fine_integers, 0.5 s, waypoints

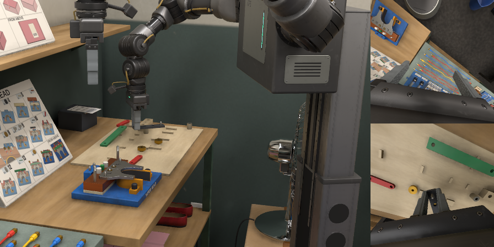R 416 -460 85, 0 0 -100, 19 -98 0, 21. L 572 272 422, 0 0 -100, 0 100 0, 110. Base. Camera 580 1498 665, -17 -95 -28, -99 16 3
41597,-46032,8466,-31260,-2931,8,2132,57155,27218,42158,-5,-31402,3,11000,0,0,0

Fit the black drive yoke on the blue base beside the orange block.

50180,-27514,10024,-29494,-10710,21,45,57156,27198,42155,-12,-31402,3,11000,2,-3,-3
